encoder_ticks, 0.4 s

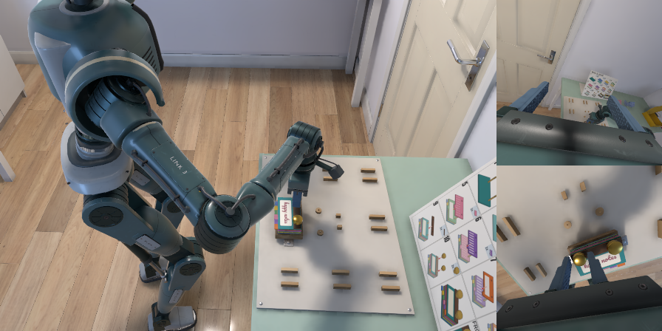R joints 48 60 -62 106 69 -86 -110, 419 -302 64, 0 1 -100, -48 -88 -1, 31. L joints 88 41 -33 122 76 -83 -128, 436 99 562, 72 -60 -36, -54 -80 26, 110. Torso joints 435. Base. Camera 105 -922 915, 19 66 -73, 95 -30 -1
2595,2732,1345,3255,2835,1069,801,31,3053,2519,1671,3434,2909,1100,592,110,435,0,0,2048

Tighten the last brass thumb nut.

2596,2731,1344,3255,2835,1070,791,18,3053,2519,1671,3434,2909,1100,592,110,435,0,0,2048
